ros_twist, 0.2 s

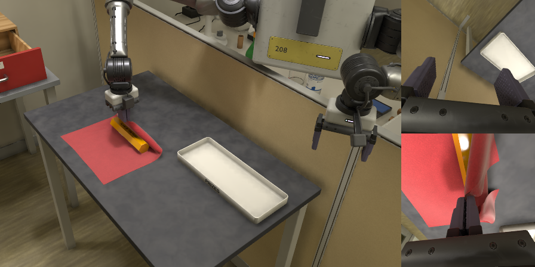R 259 -519 100, -1 0 -100, -87 50 0, 2. L 460 141 327, 0 0 -100, 0 -100 0, 94. Base. Camera 1221 71 876, -76 -25 -60, -34 94 4

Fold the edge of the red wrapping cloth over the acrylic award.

right_twist: {linear: {x: 0.142, y: -0.077, z: -0.088}, angular: {x: 0.03, y: -0.03, z: 0.00}}
right_gripper: {position: 0.000}
left_twist: {linear: {x: 0.000, y: 0.000, z: 0.000}, angular: {x: 0.00, y: 0.00, z: 0.00}}
left_gripper: {position: 0.094}
cmd_vel: {linear: {x: 0.000, y: 0.000}, angular: {z: 0.00}}
